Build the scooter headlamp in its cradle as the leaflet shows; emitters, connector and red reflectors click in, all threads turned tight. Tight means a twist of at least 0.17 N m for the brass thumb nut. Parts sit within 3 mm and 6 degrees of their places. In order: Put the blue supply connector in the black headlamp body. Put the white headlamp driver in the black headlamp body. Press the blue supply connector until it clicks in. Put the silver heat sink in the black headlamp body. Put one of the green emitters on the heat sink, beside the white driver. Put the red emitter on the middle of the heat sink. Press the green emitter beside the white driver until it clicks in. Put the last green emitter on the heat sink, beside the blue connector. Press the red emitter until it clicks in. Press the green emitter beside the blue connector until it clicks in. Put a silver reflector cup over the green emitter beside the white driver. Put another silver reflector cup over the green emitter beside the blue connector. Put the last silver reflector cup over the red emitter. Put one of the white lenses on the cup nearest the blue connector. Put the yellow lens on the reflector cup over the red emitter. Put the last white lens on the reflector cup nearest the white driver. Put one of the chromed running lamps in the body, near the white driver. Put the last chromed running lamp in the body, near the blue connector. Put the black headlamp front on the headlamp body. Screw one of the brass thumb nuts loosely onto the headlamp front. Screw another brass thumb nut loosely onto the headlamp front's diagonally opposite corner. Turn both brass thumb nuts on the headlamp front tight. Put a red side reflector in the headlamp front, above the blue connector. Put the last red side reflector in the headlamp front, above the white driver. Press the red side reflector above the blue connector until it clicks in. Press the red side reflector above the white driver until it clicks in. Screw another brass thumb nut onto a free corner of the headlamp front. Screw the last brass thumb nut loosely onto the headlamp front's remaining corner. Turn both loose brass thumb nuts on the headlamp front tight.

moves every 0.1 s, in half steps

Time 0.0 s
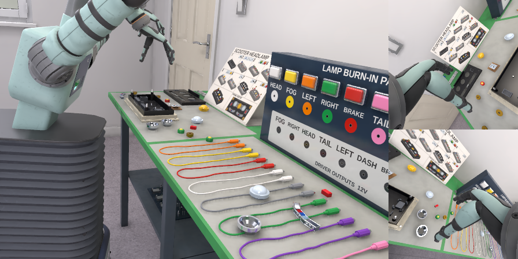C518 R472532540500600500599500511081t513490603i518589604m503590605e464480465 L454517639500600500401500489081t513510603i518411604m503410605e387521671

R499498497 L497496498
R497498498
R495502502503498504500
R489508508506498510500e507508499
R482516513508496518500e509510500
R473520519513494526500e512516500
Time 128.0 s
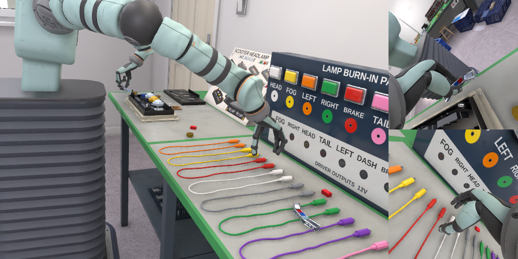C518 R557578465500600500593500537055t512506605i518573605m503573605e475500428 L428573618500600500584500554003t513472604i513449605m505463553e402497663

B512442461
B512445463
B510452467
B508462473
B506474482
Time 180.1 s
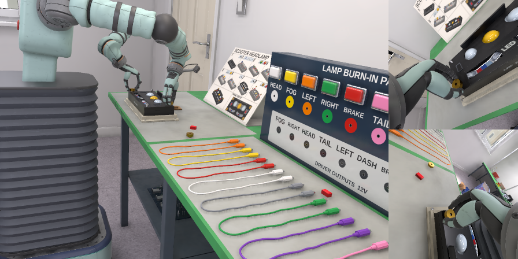C518 R484574570500600500464500407021t512522605i518555605m504555605e478505527 L438574619501600503415503447021t513478605i518444606m504445605e416505674

Rt500498500i500497500m500496500 Li500501500m500504500
Rt500505499i500496500m500497500 Lt500496499i500505499m500503500
Rt501512497i500492498m500496498 Lt500490498i500508498m500504499
Rt501519495i500490497m500495498 Lt501484496i499510497m500503498
Rt501517495m500495498 Lt501488497
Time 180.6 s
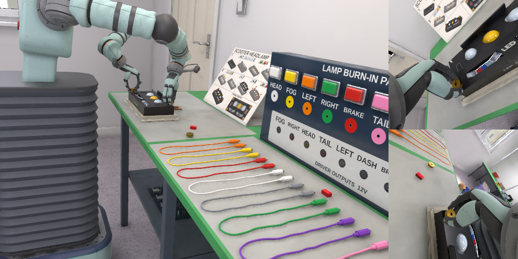C518 R484574570500600500464500407017t513524604i518553605m503554605e478505527 L438574619501600503415503447018t513477604i518446605m504446604e416505674

Ri499490497m500494498 Lt501488497m500503499
R497496498501516498500t501516495 L498496499501506498500
R496498500501544498500 L499496497503516499500t501487496i500509497
R496498500500572500500 L497498496502534501500i500510497m500504499
R496498500500596500500 L497498498500556500500t501486496
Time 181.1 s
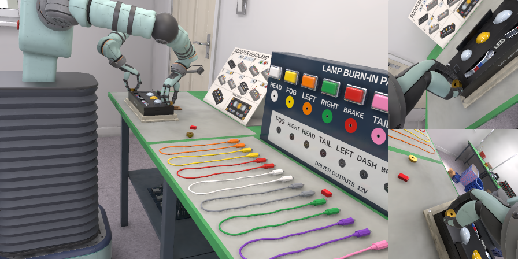C518 R484574570501600500437500422016t513525604i518553605m503554605e478504526 L438574619502600504409503459017t513476604i518447605m503446605e414505677

R496498500500612500500 L497498501498572499500e455470553
R495498502500616500500 L496498500500582500500t501485495
R497498501502614501500 L497496498500584500500t501484495i499510497m500505498
R497498501502614501500e492500420 L498496499499582502500e465440531
R497498501500614500500 L498498499499578502500
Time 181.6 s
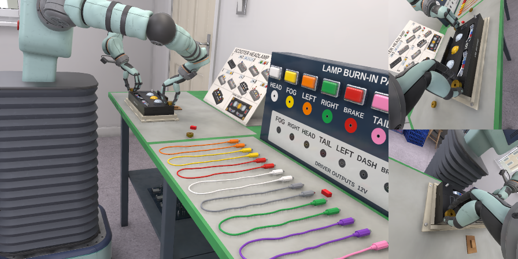C518 R483574570500600499404501529016t513525604i518553605m503554605e477504508 L437574619503600502407503538016t513476604i517448605m503447605e403494689

R497498501501614498500 L498496499498574499500e488442505
R500498500503610499500 L500496500498570499500
R500498500503602499500e480478434 L500498500499566502500
R502498501503590499500 L500498500499564502500
R502498501502576501500 L500496500500564500500
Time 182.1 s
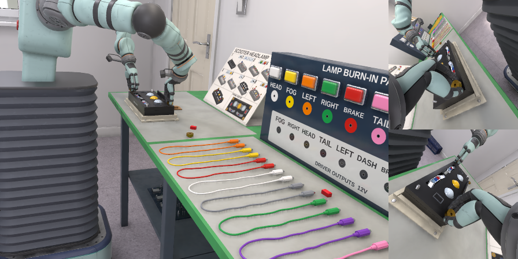C518 R483574570499600499469501595016t514525604i518553605m503554605e471499488 L437574619504600498449504586016t513476604i517448605m503447604e403479687

R502498501500562500500 L502496501500566500500
R502498501499554497500 L502498501502570501500
R502498501501548498500t499516495 L500498500502578501500
R500498500500544500500 L500498500502584501500
R500498500500542500500 L500498500502592501500
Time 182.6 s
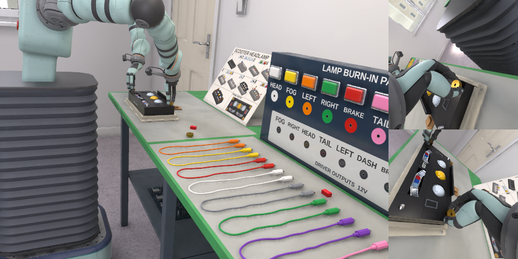C518 R483574570498600500516501599016t513525604i518553605m503554605e470492486 L437574619502600496520503598016t514476604i517448605m503447604e414471673

R500498500499542497500 L501498498502596501500t499483495i500509497m501504499
R501498498499544497500 L501496498502598501500e542522446
R503498499500546500500 L501498498502598501500
R503498499500552500500 L501498498500598500500
R503498499499560497500 L500498496500600500500e532520438
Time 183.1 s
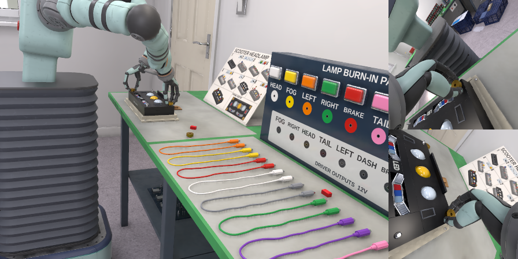C518 R483574571499600500558501582016t513525604i518553605m503554605e468500483 L437574620498600496591504542016t513476604i517448605m504447605e425473657

R503498499499570497500 L500498496501600498500
R501498498498580499500e511538534 L500498496501598498500
R502498497498578499500 L498498495502588501500
R502498497499564497500 L498498495502568501500
R501498498499542497500 L497498494501542498500
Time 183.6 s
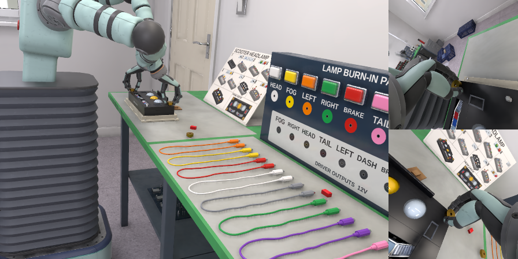C518 R483574571500600501595500531016t513524604i518553605m503554605e471510490 L438574620496600499594504467016t513476604i518448605m504447605e430473640

R499498497498520499500 L497498494501518498500
hold
hold
R498496499500500500500
L496498495
hold
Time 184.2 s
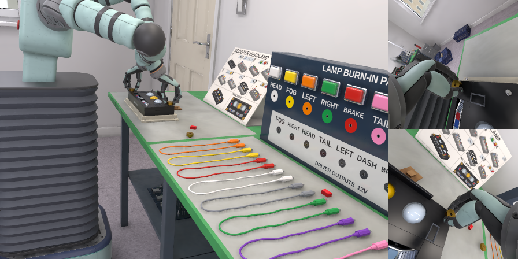C518 R483574571500600502597500525016t513524604i518552605m503554605e471512492 L438574620496600500593504463016t513476604i518448605m504447605e430473638

hold
R499498497498498499500t500514496i500492497m501496499 Lt500486495i500508497m500504498
R500498496496496500500t500506499i500497499m500498500 L496498495498498499500t500494498i500503499m500502499
R500498496496488500500t500499500i500501500m500501500 L497498496498490499500t500501500i500499500m500499500
R499498497498478499500 L497498496500482500500t500501500
R497498496500460500500t499499500i499502500m500502500 L497498496500466500500t500501500i500498500m500498500
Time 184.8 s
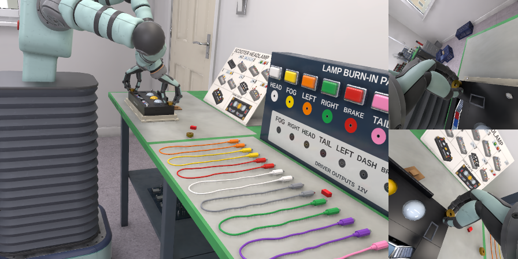C518 R483574571500600501594500533019t514522605i518554605m503554605e471511490 L438574620496600499595503469020t513478604i518446605m504445605e430473640

R497498496499440502500t499499500i500502500m500503500 L497498498500450500500t500502500i500498500m500498500
R498498499497424501500t499496500i500505500m500505500 L496498500500432500500t500504500i500495500m500495500
R497498501498416499500t499495500i500507500m500506500e494454474 L497498501500418500500t500506500i499493500m500494500
R496498500500420500500i500507500 L497498501498412499500t500504500
R496498500500428500500i500503500 L497498501498410499500m500497500
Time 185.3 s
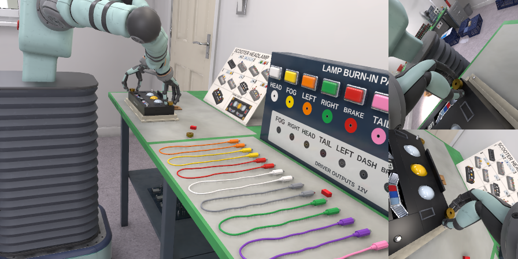C518 R483575570499600499553501585031t513518605i518562605m503561605e468501483 L437574619498600497594503534031t513483604i517439605m504439605e426476655

R497496501500438500500 L495498502500410500500i500499500
R497496501502446501500m500501500 L495496502500410500500e461494565
R498496499502452501500 L496496500498410499500
R500496500500456500500 L498498499498410499500
R499496502498454499500 L498498499500410500500
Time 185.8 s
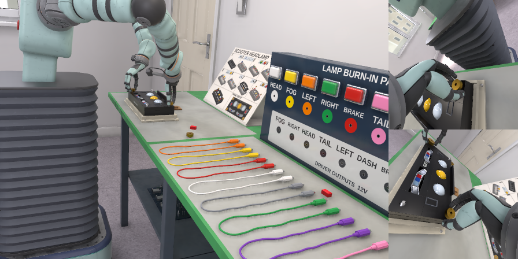C518 R483574570499600500506500600033t512517605i518562605m503562605e471490487 L437574619501600496535503594033t513484604i517438605m504438605e416474673

R497498501498446499500 L497496498500412500500
R496498500500432500500 L498496499498414499500
R496496500502420501500 L498498499499416497500
R496496500501408503500 L498498499501420498500
R497496501500396500500e522530567 L500496500501422498500
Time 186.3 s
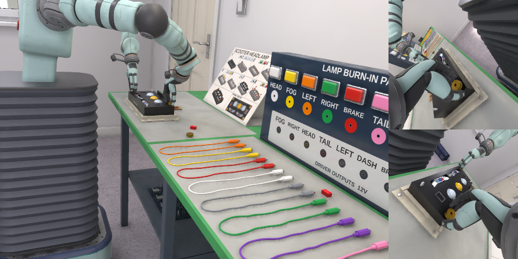C518 R483574570499600499442500581033t512517605i518562605m503562605e473500492 L437574619503600498456503590033t513484604i517438605m504438605e407475683

R497496501500392500500 L499498502501424498500
R497496501498390499500 L499498502501424498500
R498496499498390499500e515506593 L500498500501420498500
R498498499498390499500 L498498499501418498500e514556496
R498498499499390497500 L501496498501414498500
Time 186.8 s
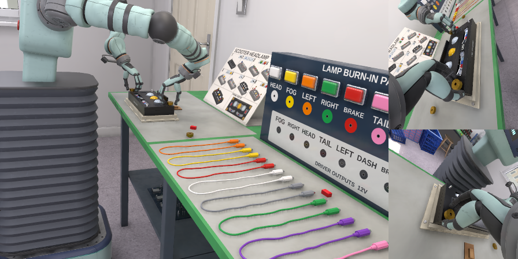C518 R483574570499600500400499502033t512517605i518562605m503562605e478503514 L437574619503600501409502542033t513484604i517438605m504438605e406486686

R499498497499390497500 L501498498501412498500e538560469
R501498498497390496500 L501498498501410498500
R501498498497394496500 L502496497501414498500e548546447
R501496498497412496500 L500496496502430497500
R498496499499436497500 L500498496504448497500e516548472
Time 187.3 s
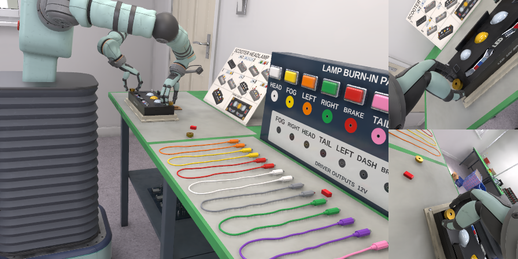C518 R484575570500600500445500417033t512517605i518562605m503562605e478504527 L437574619501600502407502463033t513484604i517438605m504438605e416499675

R498496499498466499500 L499498497503472499500e496548495
hold
L500498500
hold
L500496500500500500500
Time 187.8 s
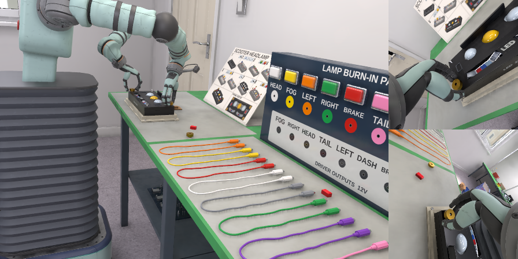C518 R484574570500600500464500407033t512517605i518562605m503562605e478504527 L438574619501600504415503447033t513484604i517438605m504438605e416505674

L498498499
Rt500506500i500495500m500495500 Lt500495500i500505500m500505500
Ri500489500m500489500 Lt500489500i500511500m500510500
Rt500506500i500492500 L498496499t500496500i500502500m500501500
Rt500501500i500495500m500495500 Lt500500501i500501500m500501500
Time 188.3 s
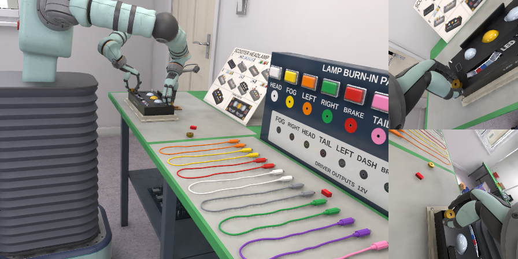C518 R484574570500600500464500407021t512521605i518554605m503554605e478504527 L438574619501600504415503447021t513478605i517444606m504444605e416505674

Rt500503499m500501500 Lt500502500i500501500m500504500
Rt501510497i500496498m500500499 Lt500494499i500506499m500504499
Rt502517495i500492497m500497498 Lt501487497i500510498m500505499
Rt502518494i499490496m501496498 Lt502481494i500513496m500505497
R497496498501516498500t501512497i499493498 L498496499500506500500m500505498
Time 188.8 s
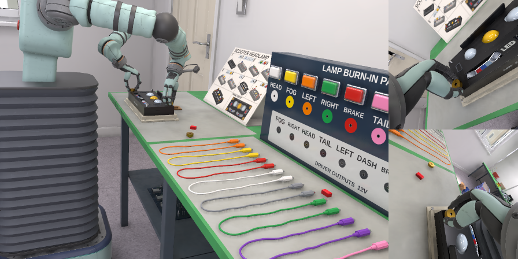C518 R484574570500600500464500407017t513523604i518553605m503554605e478504527 L438574619501600504415503447018t513477604i518447605m503446605e416505674

R497496498501542498500 L498496499500514500500m500506498
R498496499502568501500i500493498 L498496499500530500500t501484495
R497496501502592501500m500496499 L497496498500550500500
R496498500500604500500 L497496498498566499500e459476546
R496498500500608500500 L497496498498576499500
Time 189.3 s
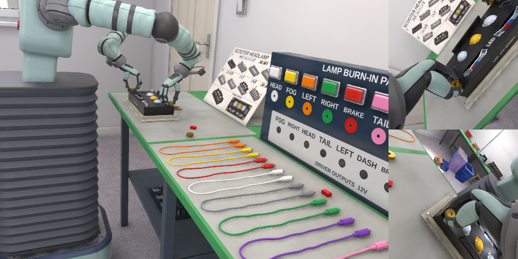C518 R484575570501600500413500451017t513524604i518553605m504554605e478503522 L438574619502600503402503481016t513476604i518448605m503447605e409503682

R497496501500608500500e500500438 L498496499500578500500e459448541
R497496501500608500500 L498496499500576500500
R498498499500608500500 L498496499500574500500e474442522
R497498501503608499500 L497496501498570499500
R498498499503606499500t501512497i499492498m500495498e482484421 L498496499500566500500
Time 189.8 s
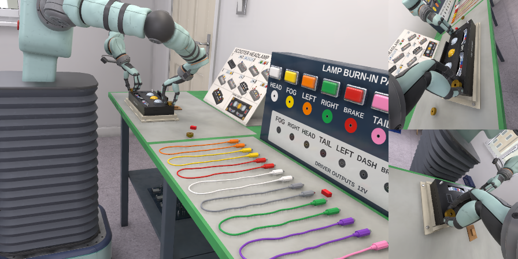C518 R483575570500600498409501541017t513524604i518553605m504554605e476503501 L437574619504600501410503543016t513476604i518448605m503447605e401490690

R500498500503602499500t501514496i499491497 L500498500499564502500
R500498500500592500500t501516496i499490497m500494498 L500496500499562502500
R500498500500580500500 L500496500500560500500
R502498501501566498500 L499498502500560500500
R502498501501556498500t501515495m500494497e498462495 L500496500499560502500
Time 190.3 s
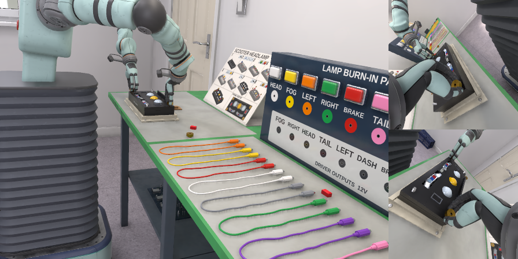C518 R483574570499600499478501598016t513524604i518553605m504554605e471495488 L437574619504600498455504589016t514476604i518448605m503447605e405477685

R500498500501548498500 L500496500501564503500
R500498500501542498500 L500496500502570501500
R500498500500538500500 L500498500502576501500e544488446
R500498500498534499500 L501498498502584501500
R500498500498534499500 L501496498500588500500
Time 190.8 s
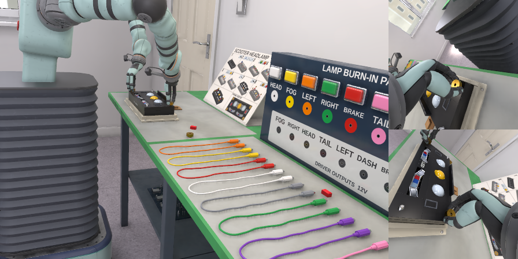C518 R483575570499600499518501598016t513524604i518553605m503554604e471489488 L437574619502600496523503597016t514476604i518448605m503447605e416471671

R500498500501536498500 L499496497500590500500t499483495
R501498498501540498500 L499498497502592501500e537516445
R501498498498546499500t500513496i499492497m500495498 L499498497502592501500
R501498498498552499500t500514496i499491497 L499498497500592500500e529518448
R501496498501560498500t500515495i499490496 L500498496500592500500
